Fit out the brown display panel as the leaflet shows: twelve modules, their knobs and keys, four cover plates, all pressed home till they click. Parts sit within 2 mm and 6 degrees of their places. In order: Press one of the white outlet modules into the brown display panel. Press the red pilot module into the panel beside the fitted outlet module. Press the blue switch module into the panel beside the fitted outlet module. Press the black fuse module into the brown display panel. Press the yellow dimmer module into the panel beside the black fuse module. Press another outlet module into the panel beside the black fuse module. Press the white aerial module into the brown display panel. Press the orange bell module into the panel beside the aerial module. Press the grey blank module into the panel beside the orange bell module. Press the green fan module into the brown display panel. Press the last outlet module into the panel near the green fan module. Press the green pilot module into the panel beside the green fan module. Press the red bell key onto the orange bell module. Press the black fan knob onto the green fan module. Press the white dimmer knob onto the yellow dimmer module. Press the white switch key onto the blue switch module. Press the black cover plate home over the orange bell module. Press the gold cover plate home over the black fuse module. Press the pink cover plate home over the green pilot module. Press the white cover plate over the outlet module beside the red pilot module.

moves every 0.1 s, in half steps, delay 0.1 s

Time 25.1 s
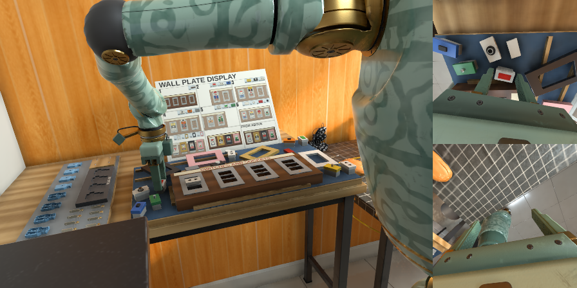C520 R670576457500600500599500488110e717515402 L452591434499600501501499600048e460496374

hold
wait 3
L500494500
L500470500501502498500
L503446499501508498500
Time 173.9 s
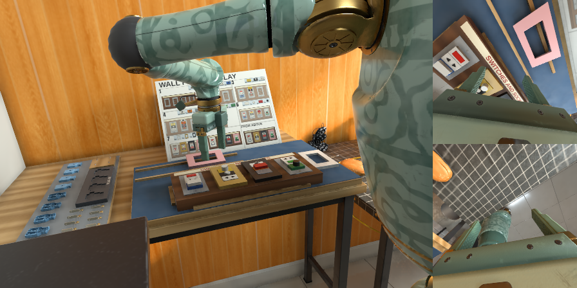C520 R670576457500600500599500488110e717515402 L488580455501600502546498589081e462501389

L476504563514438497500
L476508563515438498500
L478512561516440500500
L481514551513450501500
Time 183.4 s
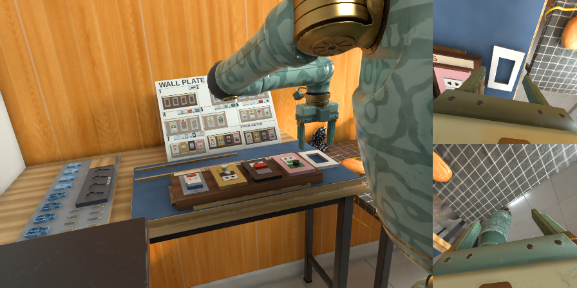C520 R670576457500600500599500488110e717515402 L565585465499600500598501519081e501526432

hold
hold
L498500499
hold
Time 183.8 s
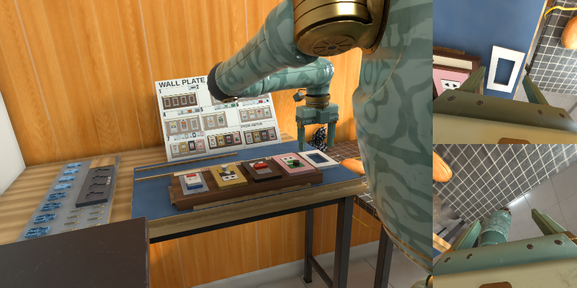C520 R670576457500600500599500488110e717515402 L565586465500600500598500519081e501527431

hold
L499520497
L499540497
L499542497
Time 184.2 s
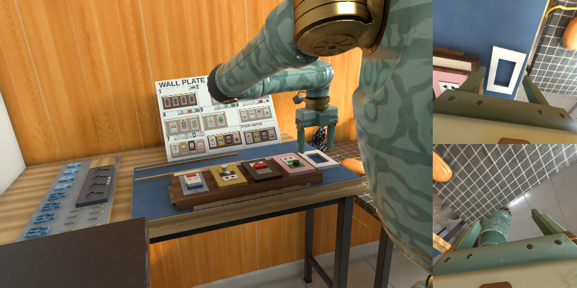C520 R670576457500600500599500488110e717515402 L565589465500600500598500519081e501528431

L498530499
L499516497
hold
hold
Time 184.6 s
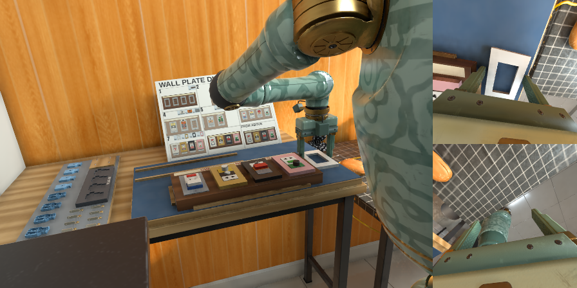C520 R670576457500600500599500488110e717515402 L565595464500600500598500519081e502531429

hold
L500498500500500500479
hold
hold
hold
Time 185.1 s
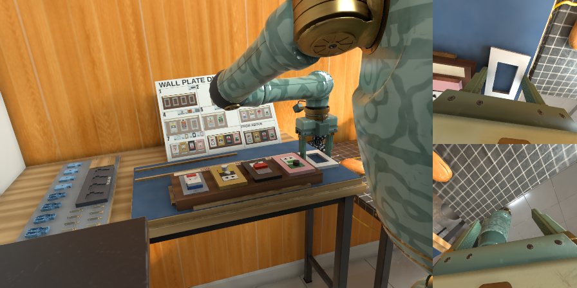C520 R670576457500600500599500488110e717515402 L565595465500600500598500519071e502531429

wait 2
L498484499
L498456499
L484432495
L461420484
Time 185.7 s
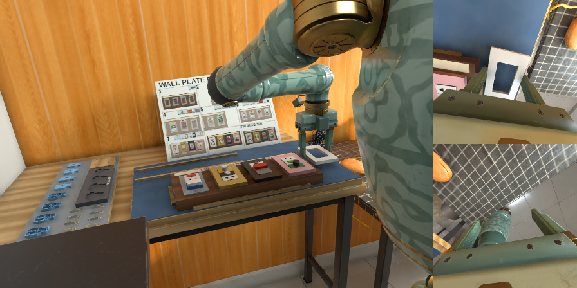C520 R670576457500600500599500488110e717515402 L564589464500600501598500519071e501529430

L429428471
L398452460500498500500
L382474453
L376486450497498501500
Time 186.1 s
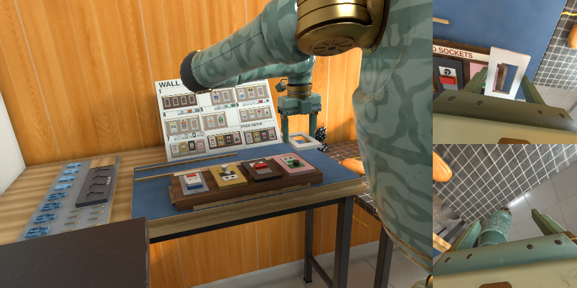C520 R670576457500600500599500488110e717515402 L548576458501600502598499520071e487519424

L376492450497498501500
L378496451499498502500
L376500450499498502500
L378502451
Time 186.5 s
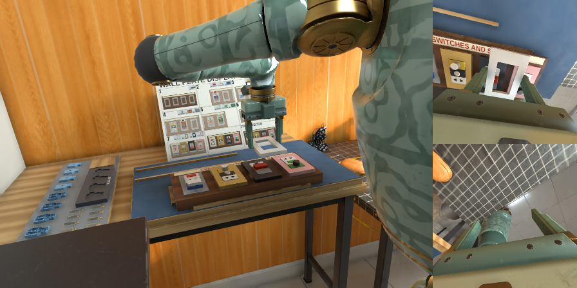C520 R670576457500600500599500488110e717515402 L521575447500600501598499521071e468509403

L377504452499498502500
L377506452
L380508452500498500500
L383512451500498500500
